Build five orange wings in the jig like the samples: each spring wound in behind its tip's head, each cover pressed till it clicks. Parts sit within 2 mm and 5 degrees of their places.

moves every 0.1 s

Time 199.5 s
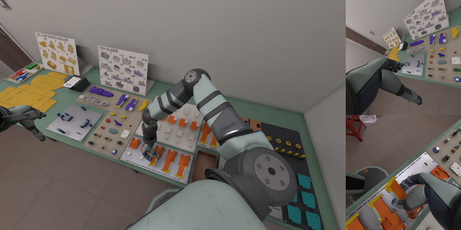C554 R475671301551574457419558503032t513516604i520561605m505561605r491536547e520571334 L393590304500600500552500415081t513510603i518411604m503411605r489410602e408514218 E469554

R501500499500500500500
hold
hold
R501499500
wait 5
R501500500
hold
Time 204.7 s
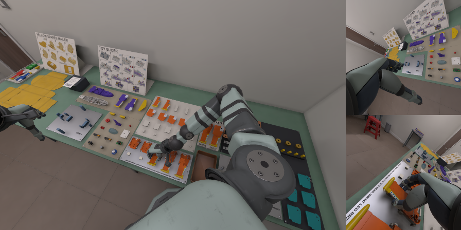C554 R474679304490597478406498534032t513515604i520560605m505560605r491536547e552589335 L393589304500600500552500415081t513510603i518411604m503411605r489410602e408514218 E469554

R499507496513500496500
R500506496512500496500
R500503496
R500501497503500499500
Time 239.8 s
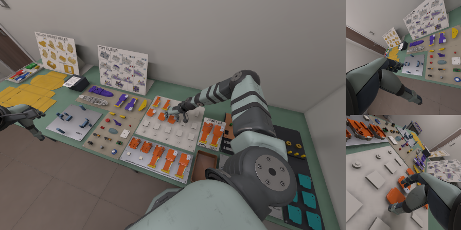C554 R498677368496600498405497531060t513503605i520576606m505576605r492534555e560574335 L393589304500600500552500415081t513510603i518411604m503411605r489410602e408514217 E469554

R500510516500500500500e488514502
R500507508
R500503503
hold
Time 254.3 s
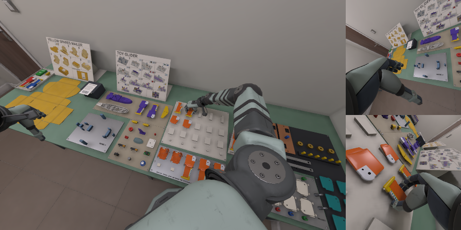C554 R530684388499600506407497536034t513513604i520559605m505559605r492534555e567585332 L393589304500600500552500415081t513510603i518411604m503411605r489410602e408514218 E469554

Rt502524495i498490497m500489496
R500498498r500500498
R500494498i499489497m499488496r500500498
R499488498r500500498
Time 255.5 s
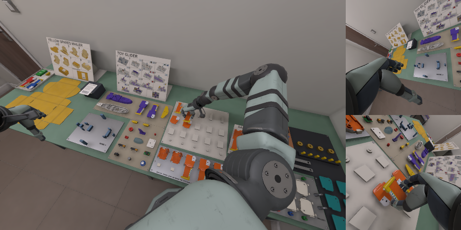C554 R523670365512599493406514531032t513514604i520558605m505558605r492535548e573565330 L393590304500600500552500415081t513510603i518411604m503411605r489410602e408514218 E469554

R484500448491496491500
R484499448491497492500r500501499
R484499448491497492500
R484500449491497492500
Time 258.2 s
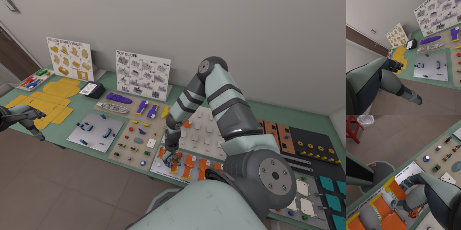C554 R502671293553574459419558500032t513514604i520558605m505558605r492536547e531562336 L393589304500600500552500415081t513510603i518411604m503411605r489410602e408514218 E469554

hold
hold
R499505500498500499500t501523495m500490497
R499510501497500499500e500512502
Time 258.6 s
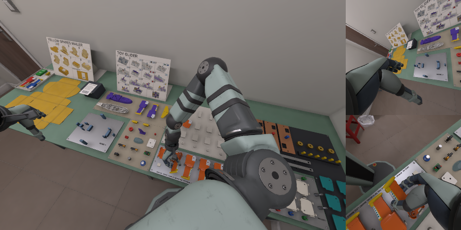C554 R502672293554573458419559499032t513514604i520558605m505558605r492536547e530563336 L393589304500600500552500415081t513510603i518411604m503411605r489410602e408514218 E469554

R499510501497500500500
R500507500
R501504499500500500500
R501501499
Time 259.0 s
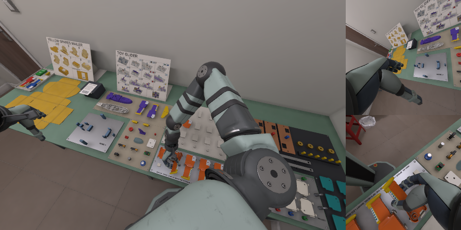C554 R502675293554572456419559498032t512514604i520559606m505559605r492536547e531567336 L393589304500600500552500415081t513510603i518411604m503411605r489410602e408514218 E469554

R502500502501501502500
R503499505501502504500
R504500505502504509500
R504500504503505513500
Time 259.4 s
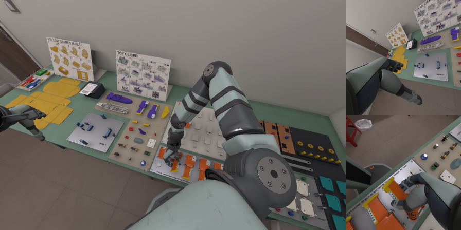C554 R503675295545578456414551502032t512514604i520559606m505559605r492536547e536567337 L393589304500600500552500415081t513510603i518411604m503411605r489410602e409514218 E469554

R504500502503506513500
R503500501503505511500
R502500500502504510500
R502501500502504510500
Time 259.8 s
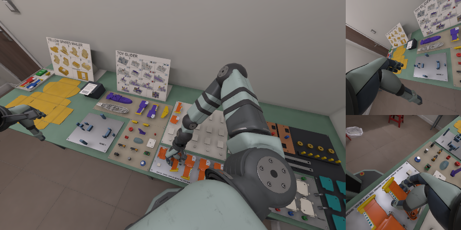C554 R503675296529585457407537510032t512514604i520559606m505559605r492536547e548569337 L393589304500600500552500415081t513510603i518411604m503411605r489410602e408514218 E469554

R501501501503505512500
R501501501503506514500
R501501501503507514500
R501501502504507513500
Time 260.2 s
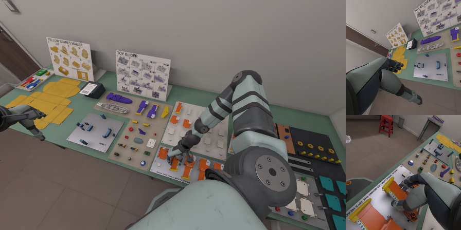C554 R502676297509591459404518520032t512514604i520559606m505559605r492536547e561574335 L393589304500600500552500415081t513510603i518411604m503411605r489410602e408514218 E469554

R500501501503504508500
hold
hold
hold
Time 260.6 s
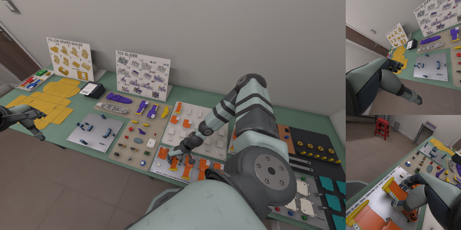C554 R502676297503592461403513522032t512514604i520558606m505559605r492536547e566576333 L393589304500600500552500415081t513510603i518411604m503411605r489410602e408514218 E469554

hold
hold
hold
hold
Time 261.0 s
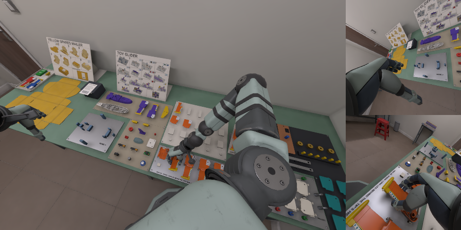C554 R502676297503592461403513522032t512514604i520558606m505559605r492536547e566576333 L393589304500600500552500415081t513510603i518411604m503411605r489410602e408514218 E469554

Rt503523495m499489496
hold
hold
hold
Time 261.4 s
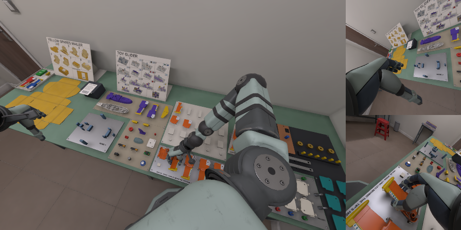C554 R502676297503592461403513522032t513514605i520559606m505558605r492536547e566576333 L393589304500600500552500415081t513510603i518411604m503411605r489410602e408514218 E469554

R501500499
R500500499499501501500
R497500499499503502500
R494500498500505505500
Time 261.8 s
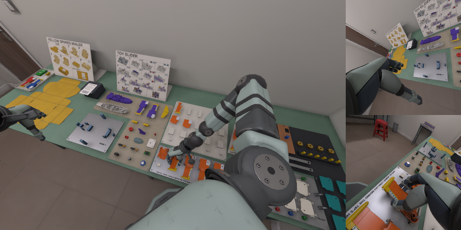C554 R501677297500592460404511525032t514514605i520559606m505558605r492536547e566577333 L393589304500600500552500415081t513510603i518411604m503411605r489410602e408514218 E469554

R496502497503506509500
R500503496507506511500
R502504496511504507500
R502505496512501500500
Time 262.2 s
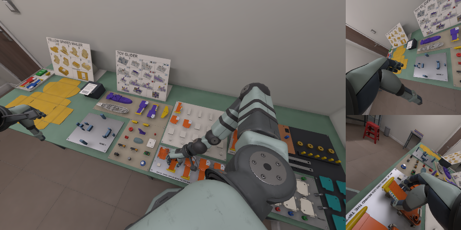C554 R500678296488595471405498531032t514514605i520559606m505558605r492536547e572583330 L393589304500600500552500415081t513510603i518411604m503411605r489410602e408514218 E469554

R500506496513500496500
R499507496514500496500
R499507496513500496500
R500506496511500497500
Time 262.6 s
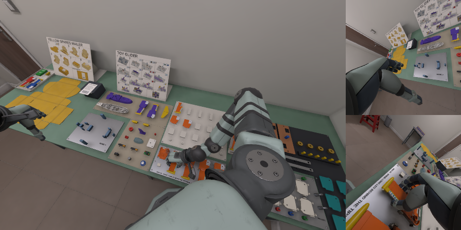C554 R500681295494599488405498530032t513514605i520559606m505558605r492536547e569589330 L393589304500600500552500415081t513510603i518411604m503411605r489410602e408514218 E469554

R500503497507500498500
R500501497t501523495
hold
hold
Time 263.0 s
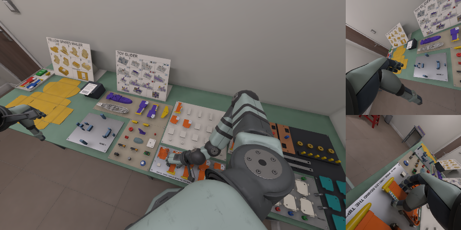C554 R500682295495600493405497530032t513514605i520559606m505558605r492536547e567592330 L393589304500600500552500415081t513510603i518411604m503411605r489410602e408514218 E469554

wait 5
Rt500518497i499492498m500492498
Rt500507499i500497499m500497499
Rt500499500i500501500m500501500
hold
Ri500501500m500501500
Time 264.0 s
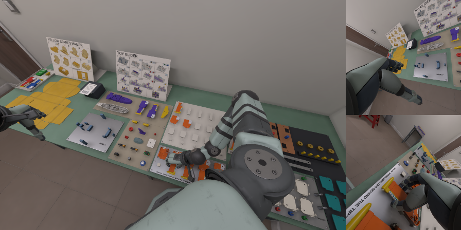C554 R500682295495600493405497530036t513512605i520560606m505560605r492536547e567592330 L393589304500600500552500415081t513510603i518411604m503411605r489410602e408514218 E469554

Rt500499500i500501500
Rt500498500i500503500m500502500
Rt500495500i500507500m500508500r500499502
Rt500493500i500511500m500511500r500499504
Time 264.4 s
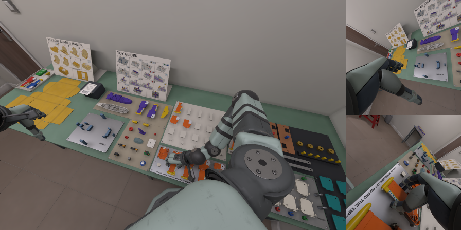C554 R500682295495600493405497530043t513509605i520565606m505564605r492535548e567592330 L393589304500600500552500415081t513510603i518411604m503411605r489410602e408514218 E469554

Rt500495500i500508500r500500505
Rt500499500r500499505
Rr500499504
Rt500502500r500499503
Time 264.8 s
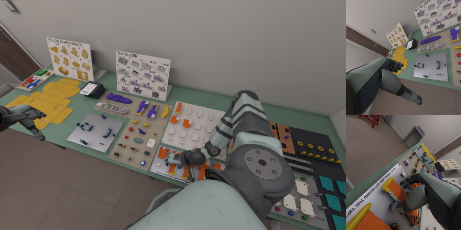C554 R500682295495600493405497530052t513506605i520571606m505571605r492534554e567592330 L393589304500600500552500415081t513510603i518411604m503411605r489410602e408514218 E469554

Rr500500502
hold
R501499499
R501498499
R500494499
R500489499
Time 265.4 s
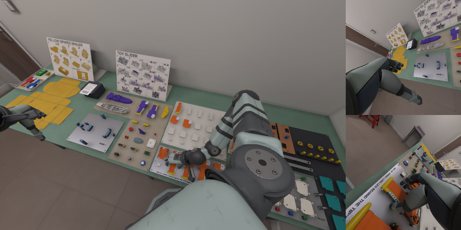C554 R500681295495600493405497530051t513507605i520571606m505571605r492534555e568591330 L393589304500600500552500415081t513510603i518411604m503411605r489410602e408514218 E469554

R501484505e511486499
R502482514501500500500e514478499
R503486528
R505494539502500500500
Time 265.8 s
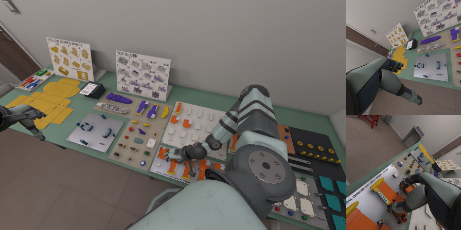C554 R500675301495600493405497530051t513507605i520571606m505571605r492534555e573583330 L393589304500600501552500415081t513510603i518411604m503411605r489410602e408514218 E469554

R506499547
R506499549502500499500
R505499549502500499500
R506499548502500499500
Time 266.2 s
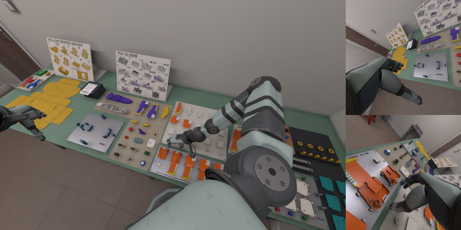C554 R503675321495600496405497530051t513507605i520571606m505571605r492534555e575575329 L393590304500600500552500415081t513510603i518411604m503411605r489410602e408514218 E469554

R506499548502499500500
R506499548502500500500e498495501
R505499549502500499500e494497503
R505499549502500499500
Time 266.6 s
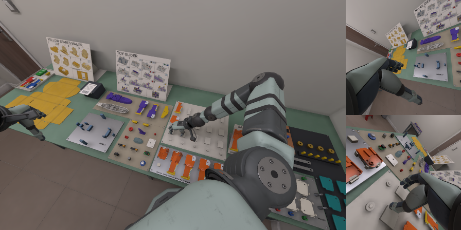C554 R505675342496600498405497530051t513507605i520571606m505571605r492534555e575572330 L393589304500600500552500415081t513510603i518411604m503411605r489410602e408514218 E469554

R505499549503500499500
R506499548
R506499548502500500500
R506499548503500500500
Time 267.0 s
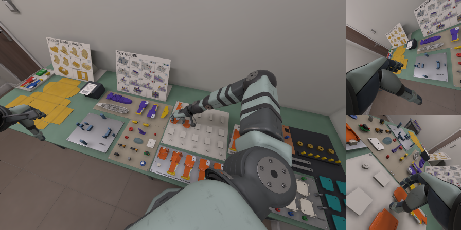C554 R508675363497600501405497530051t513507605i520571606m505571605r492534555e570572332 L393589304500600500552500415081t513510603i518411604m503411605r489410602e408514218 E469554

R506499548
R506499548502500499500
R505501546502499499500
R504504543503500499500
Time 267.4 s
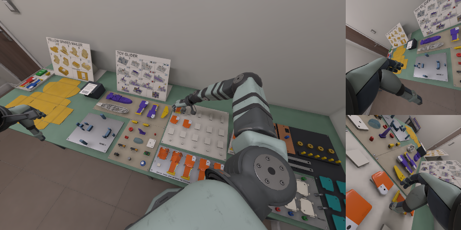C554 R510675383498600504404497529051t513507605i520571606m505571605r492534555e561577334 L393589304500600500552500415081t513510603i518411604m503411605r489410602e408514218 E469554

R504508533
R503509522502500500500
R503508512
R502504506
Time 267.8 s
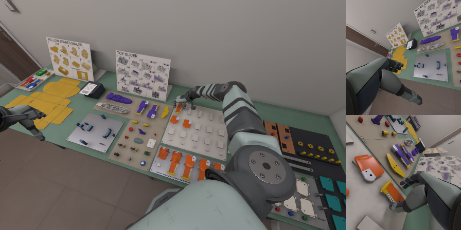C554 R511679394498600505404496528051t513507605i520571606m505571605r492534555e555586335 L393589304500600500552500415081t513510603i518411604m503411605r489410602e408513217 E469554

hold
R500499499
hold
hold
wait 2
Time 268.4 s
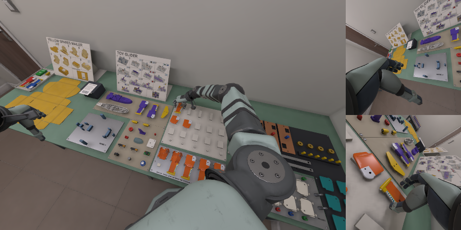C554 R511680395498600506404496529051t513507605i520571606m505571605r492534555e554587335 L393589304500600500552500415081t513510603i518411604m503411605r489410602e408514217 E469554

hold
R499498498
hold
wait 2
R498505498t500503500i500498500m500497500
